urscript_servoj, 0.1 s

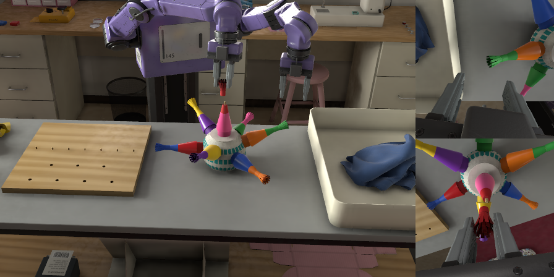R joints 132 -10 44 44 -2 -108 104, 600 -5 295, 16 -10 -98, 54 84 0, 27. L joints 116 13 62 35 79 123 126, 654 205 255, 0 0 -100, -51 -86 0, 58. Torso joints 627. Base. Camera 1866 -440 940, -81 25 -53, 29 96 0
servoj([2.3051, -0.1775, 0.7757, 0.7600, -0.0281, -1.8911, 1.8184]) # right
rq_move(182) # right
servoj([2.0223, 0.2242, 1.0893, 0.6127, 1.3759, 2.1468, 2.1915]) # left
rq_move(97) # left
set_torso([0.627])
set_base([0.000, 0.000, 0.0000])

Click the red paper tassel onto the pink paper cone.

servoj([2.2839, -0.1980, 0.7756, 0.7235, -0.0324, -1.8880, 1.8015]) # right
rq_move(192) # right
servoj([2.0233, 0.2254, 1.0898, 0.6156, 1.3762, 2.1468, 2.1931]) # left
set_base([0.000, 0.000, -0.0001])
